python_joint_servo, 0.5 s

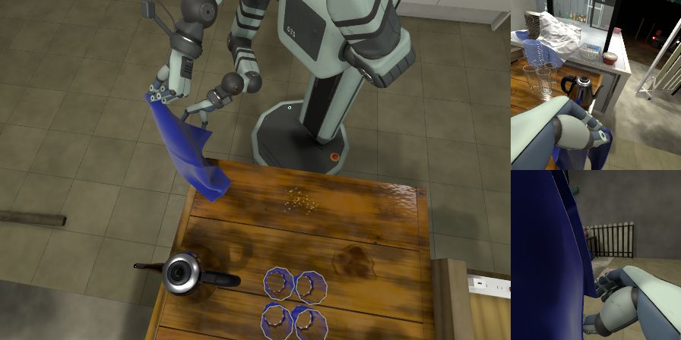R joints 15 17 117 117 -72 45 -131, 497 -50 781, 66 52 -54, 70 -69 17, 40, tips 13 13 105, 18 66 105, 3 66 105, -10 66 102. L joints 149 -11 58 95 72 -8 107, 546 -8 1056, 76 -35 -55, -25 -93 25, 0, tips 11 -32 106, 14 -43 106, 5 -38 53, -8 -36 47. Torso joints 621. Camera 572 418 1548, -20 -30 -93, -81 59 -2
right.servo_j([0.261, 0.293, 2.037, 2.047, -1.258, 0.794, -2.279])
right.gripper.move(0.040)
right.move_thumb(0.013, 0.013, 0.105)
right.move_index(0.018, 0.066, 0.105)
right.move_middle(0.003, 0.066, 0.105)
right.move_ring(-0.010, 0.066, 0.102)
left.servo_j([2.598, -0.199, 1.010, 1.651, 1.258, -0.147, 1.864])
left.gripper.move(0.000)
left.move_thumb(0.011, -0.032, 0.106)
left.move_index(0.014, -0.043, 0.106)
left.move_middle(0.005, -0.038, 0.053)
left.move_ring(-0.008, -0.036, 0.047)
torso.move(0.621)

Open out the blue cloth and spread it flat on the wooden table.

right.servo_j([0.261, 0.287, 2.037, 2.042, -1.266, 0.787, -2.285])
left.servo_j([2.598, -0.198, 1.010, 1.652, 1.258, -0.147, 1.865])
left.move_thumb(0.014, -0.051, 0.099)
left.move_index(0.018, -0.025, 0.097)
